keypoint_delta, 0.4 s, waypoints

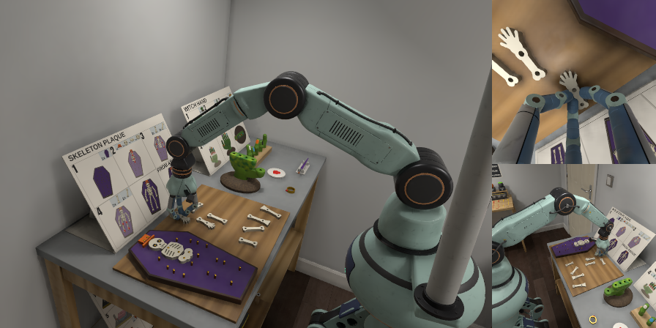R -141 672 879, 0 100 -1, -100 0 8, 7, tips 0 -10 144, 16 9 146, -5 1 145. Base. Camera 695, 5 47 88, 99 -11 0

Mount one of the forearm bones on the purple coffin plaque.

R503470483494501501508501499t500506497i487493493m510496494
